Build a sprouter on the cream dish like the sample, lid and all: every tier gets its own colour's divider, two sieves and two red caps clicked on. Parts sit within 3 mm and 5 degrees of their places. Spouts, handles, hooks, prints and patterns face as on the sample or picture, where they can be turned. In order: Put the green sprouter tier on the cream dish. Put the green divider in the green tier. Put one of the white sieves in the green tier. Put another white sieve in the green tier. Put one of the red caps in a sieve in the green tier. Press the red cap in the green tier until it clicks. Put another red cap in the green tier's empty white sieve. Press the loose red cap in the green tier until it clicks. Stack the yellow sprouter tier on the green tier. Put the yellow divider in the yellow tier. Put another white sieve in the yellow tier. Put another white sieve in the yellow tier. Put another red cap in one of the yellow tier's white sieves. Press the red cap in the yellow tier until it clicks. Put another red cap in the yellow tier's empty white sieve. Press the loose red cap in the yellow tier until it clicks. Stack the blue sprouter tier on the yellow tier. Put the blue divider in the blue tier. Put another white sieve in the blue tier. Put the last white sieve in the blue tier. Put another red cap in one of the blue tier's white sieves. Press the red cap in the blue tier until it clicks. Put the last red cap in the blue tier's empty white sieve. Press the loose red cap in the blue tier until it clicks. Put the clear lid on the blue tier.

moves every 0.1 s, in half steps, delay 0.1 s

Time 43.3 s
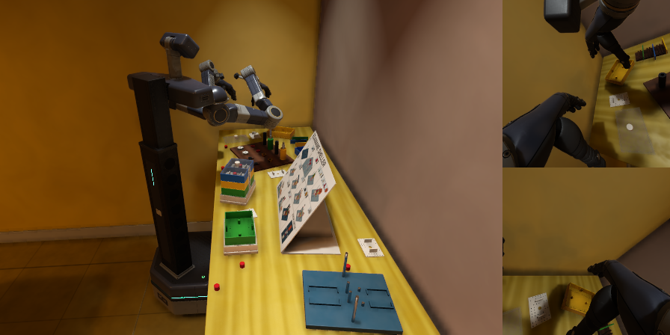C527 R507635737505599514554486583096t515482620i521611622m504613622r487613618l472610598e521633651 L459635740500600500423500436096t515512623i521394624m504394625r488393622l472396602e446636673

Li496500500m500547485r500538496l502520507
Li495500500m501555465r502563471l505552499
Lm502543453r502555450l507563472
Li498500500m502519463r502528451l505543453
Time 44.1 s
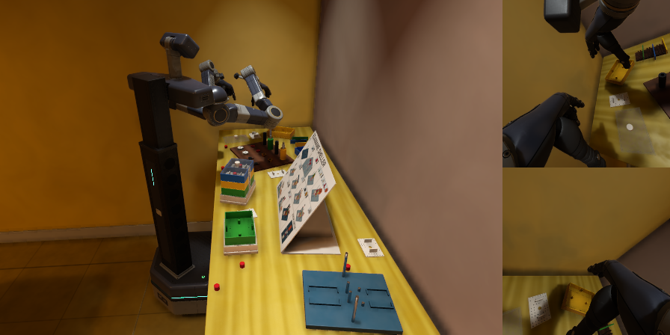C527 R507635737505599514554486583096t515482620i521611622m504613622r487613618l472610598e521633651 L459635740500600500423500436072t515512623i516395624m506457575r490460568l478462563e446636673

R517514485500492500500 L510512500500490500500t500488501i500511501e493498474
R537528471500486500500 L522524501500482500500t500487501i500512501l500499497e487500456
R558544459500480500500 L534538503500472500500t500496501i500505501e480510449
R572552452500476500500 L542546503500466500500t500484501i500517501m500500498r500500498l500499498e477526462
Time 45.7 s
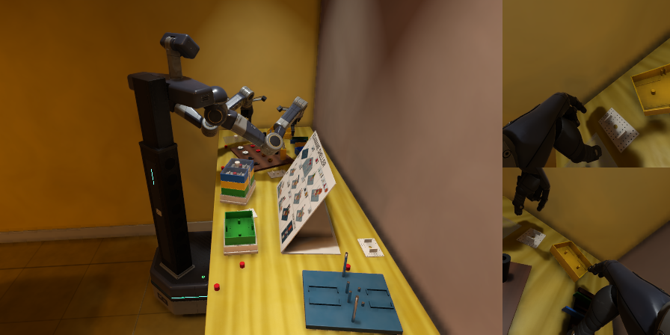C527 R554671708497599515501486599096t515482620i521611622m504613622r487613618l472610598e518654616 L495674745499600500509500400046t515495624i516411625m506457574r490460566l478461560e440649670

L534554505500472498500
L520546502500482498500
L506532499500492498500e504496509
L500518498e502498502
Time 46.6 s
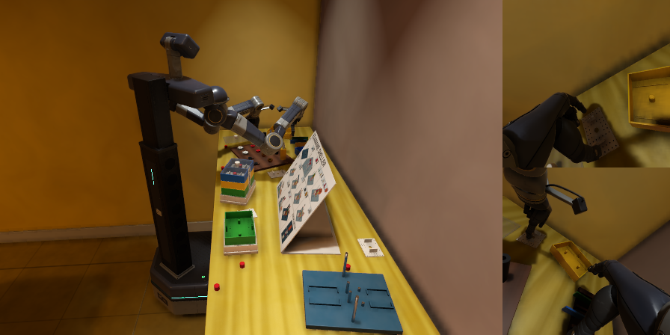C527 R554670708497599514502486599096t515482620i521611622m504613622r487613618l472610598e518654616 L500686746500600500524500403046t515495624i516411625m506457574r490460566l478461560e442648675

L496496501
R496498501
L498498502
hold
hold
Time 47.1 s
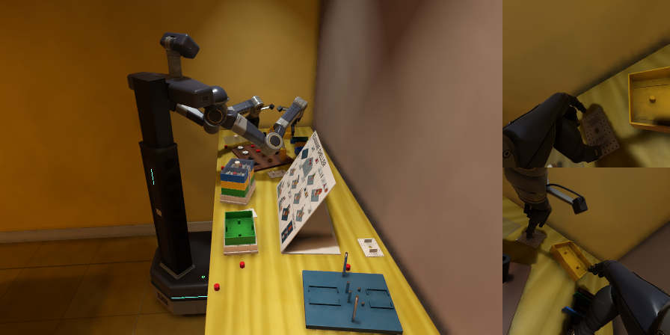C527 R554671708497599514502486599096t515482620i521611622m504613622r487613618l472610598e518654617 L500685747500600500524500403046t515495624i516411625m506457574r490460566l478461560e442648675

R498498500
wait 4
L496510499
L497520497
L497520497498500500500
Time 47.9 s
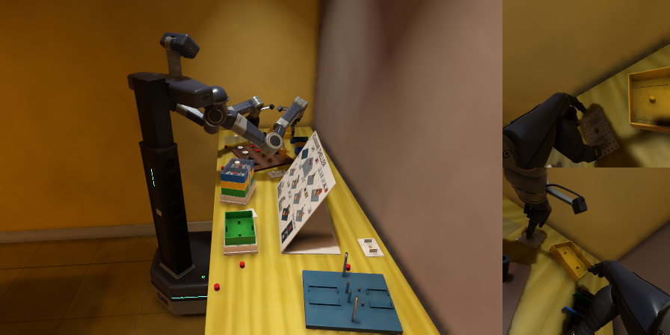C527 R554670708497599514502486599096t515482620i521611622m504613622r487613618l472610598e518654617 L500687746500600500524500403046t515495624i516411625m506457574r490460566l478461560e441649675

L496518499t500495500i500505500
L496512501t500494500i500506500
L496506501t500494500
L498502500t500495500i500506500
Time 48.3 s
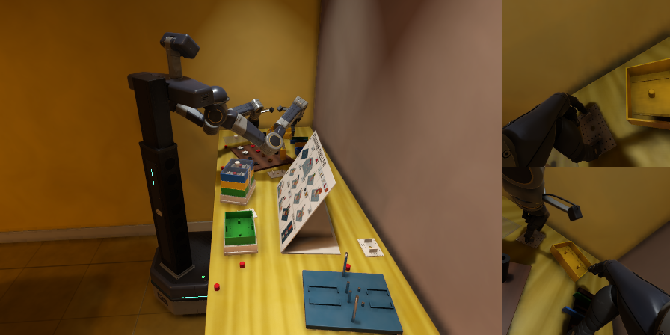C527 R554670708497599514502486599096t515482620i521611622m504613622r487613618l472610598e518654617 L500691746500600500524500403039t515491624i516416625m506457574r490460566l478461560e441650676

Lt500496500i500505500
Lt500497500i500505500
Lt500499500i500501500
Lt500495500i500505500m500500499r500500499l501500499
Lt500490499i500510499m500500497r500500497l501500497
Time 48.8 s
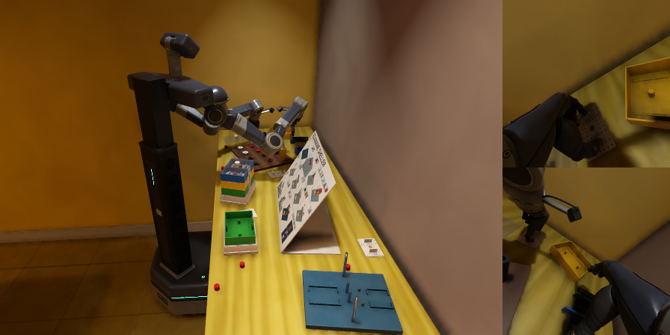C527 R554670708497599514502486599096t515482620i521611622m504613622r487613618l472610598e518654617 L500691746500600500524500403034t515488624i515420625m506457574r490460566l479461560e441650676

Lt501489499i501511499
Lt501487499i501512499m500500497r500500497
Li501513499m500500497r500500497l500500498
Lm500500497l500500498
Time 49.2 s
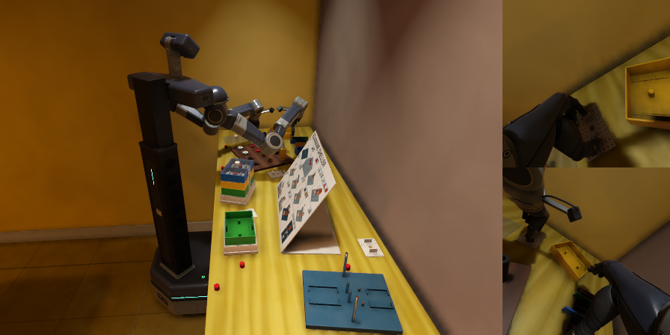C527 R554670708497599514502486599096t515482620i521611622m504613622r487613618l472610598e518654617 L500691746500600500524500403032t515486624i515421626m506457570r490460562l479460556e441650676

Ri500502498 Lm500500497r500500497l500500498
Ri500501499m500493501r500498501 Lm500500497r500500497l501499498
Rt500502502i498499500m500467498r500481502l500494504
Rt500505503i496498500m501443480r501443489l503462509 Li501512498m500500497r500499497l500499498
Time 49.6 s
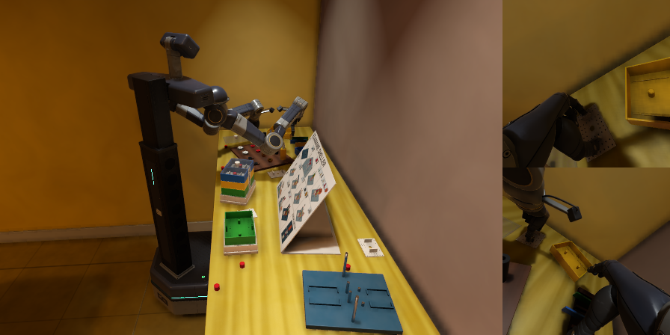C527 R554670708497599514502486599096t515482620i520608623m504602622r488608619l472609599e518654617 L500691746500600500524500403032t515487624i515421626m506456567r490460559l479460554e441650676

Rt500507503i495498500m502442457r502433464l506434489
Rt500505502m502464460r502450449l506438461
Rm501487476r501481459l502467456 Lt500488499m500499498r499499499l500499498
Rr501497481l502493471
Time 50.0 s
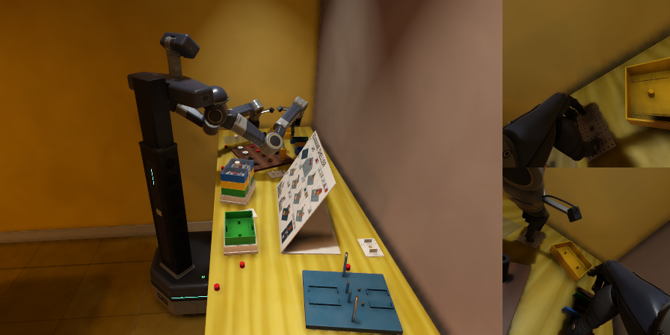C527 R554670708497599514502486599071t515488623i515602625m506545580r489540573l478538571e518654617 L500691746500600500524500403033t515487624i515422625m506456564r490459557l478459552e441650676

Rm500499494
Rr501500498l501500496 Lm500499499r500498499
hold
hold
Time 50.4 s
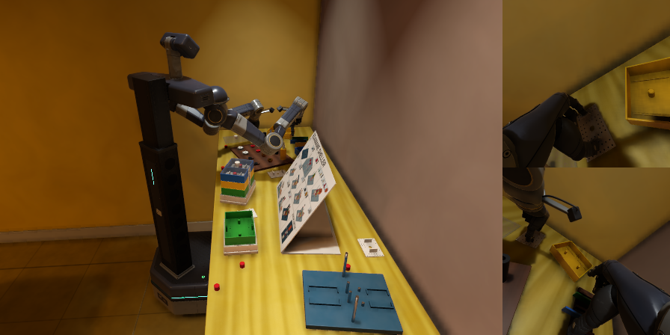C527 R554670708497599514502486599070t515488623i515602625m506544574r490540567l479539560e518654617 L500691746500600500524500403034t515487624i515422625m506455563r490457556l478458551e441650676

hold
R502500502t500513501i500492500 L494486501500502500500
R505500505t500516501i500489500 L491472502500508500500
R507500506498500500500t500515501 L489466506500520500500
R507500506t500512500i500489500 L484470509500530500500
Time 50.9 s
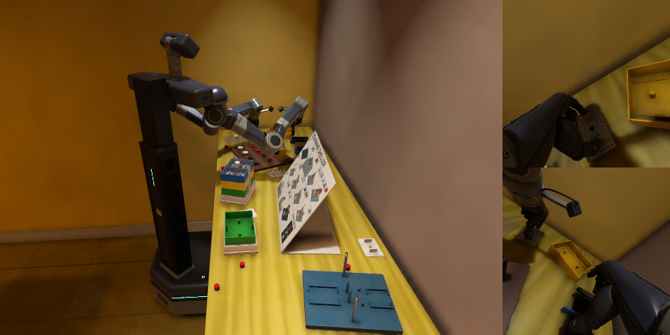C527 R556671709497599514502486599052t515501624i515592625m506544574r491540566l479539560e519653618 L499687747500600499519499402034t515487624i515422625m506455562r490457556l478458551e440650674

R507500506498500498500t500514500i500487500 L481474510500534500500
R509500506t500513500i500487500 L481476510500536500500e491508484
R513502507t500511500i500489500 L481476510500536500500e493506486
R516504510498500500500t500509500i500488500 L482478508500536500500e492506490
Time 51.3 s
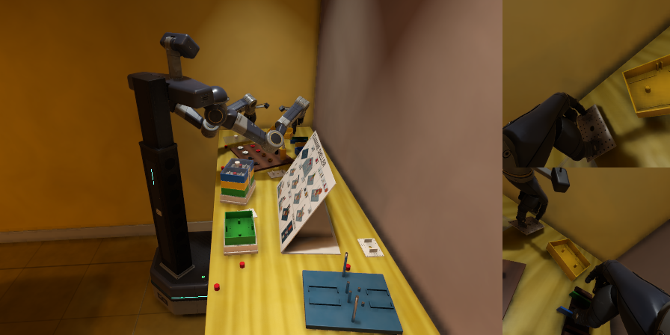C527 R558671710498599513502487599030t515516624i515578625m506544574r490540566l479539560e520652620 L496682749500600499493499400034t515487624i515422625m506455562r490457556l478458551e438653670

R518506510496500499500t500508500i500488500 L481480510502534500500e493506494
R520506511497500497500t500509500i500488500 L481482512500534500500
R522504513t500509500i500495500 L481482510500536500500
R522504513498500498500t500504500i500496500 L481480510500536500500
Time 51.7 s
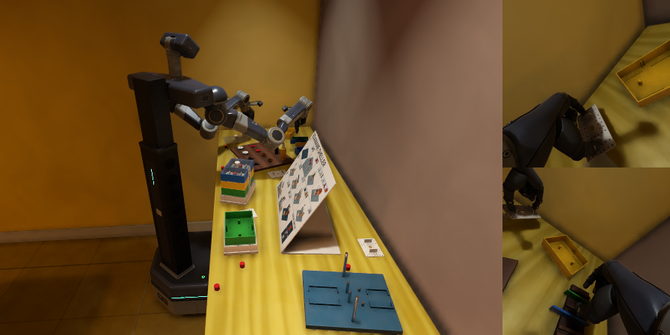C527 R563673712498599511501489599013t515526625i516565626m506544574r490540566l479539560e521649624 L492677751500600500467500406034t515487624i515422625m506455562r490457556l478458551e437654670

R518506510497500497500t500504500 L479482510500536500500
R515508507t500502499i500495499r500500499l500500499 L479482510500536500500
R510510508t500502500i500499500 L481484510500534500500
R509510506498500498500 L483484511500534500500
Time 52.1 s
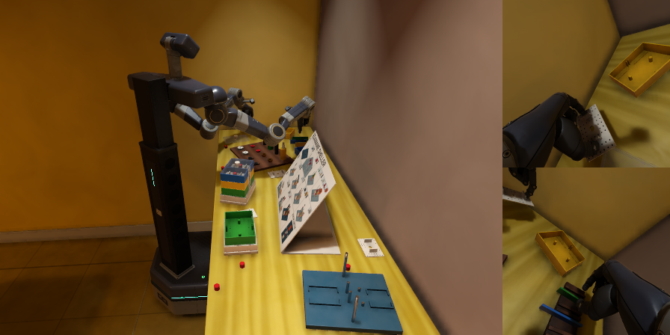C527 R567675715499600509501491600007t516531624i516561625m506544574r491540566l479539560e522646628 L489674753500600500442500418034t515487624i515422625m506455562r490457556l478458551e438654672

R509510506 L484484509500532500500e513488517
R509510506r500500501 L484486509500528500500
R507508504 L487490505498520500500
R505508503498500500500 L489494504498514500500
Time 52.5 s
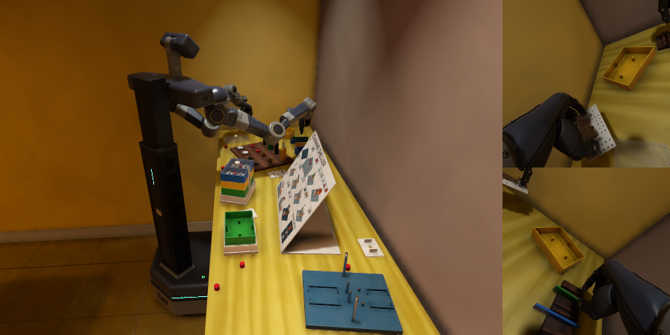C527 R570678716500600509501491600007t515531625i516562626m506544574r491540566l479539559e522645630 L486671755500600500426500433034t515487624i515422625m506455562r490457556l478458551e440652676

R502506502 L494496501
R498504500
R496504499 L498498500
R496504499
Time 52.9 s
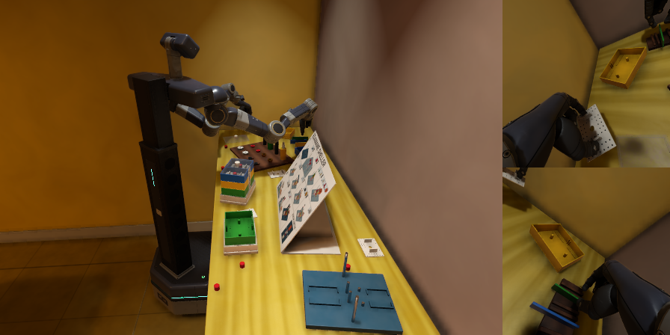C527 R571679717500600508501492600007t515531625i516562626m506544574r491540566l479539559e522645631 L485670756500600499423499437034t515487624i515422625m506455562r490457556l478458551e440652676

R496506499
R498506500
hold
R496498499
